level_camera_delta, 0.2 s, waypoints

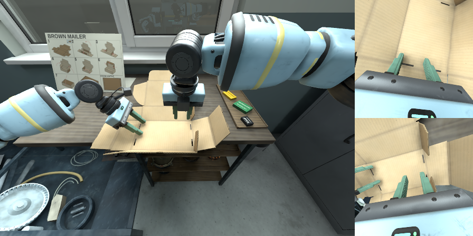R 16 284 298, 0 99 17, 100 1 -3, 32. L -151 370 322, 60 80 1, 0 1 -100, 52. Base. Head 0 45. Camera 1148, 0 71 71, 100 0 0

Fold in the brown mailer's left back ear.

R500592502501497500500 L500519500501499502499 B500499500 E497499
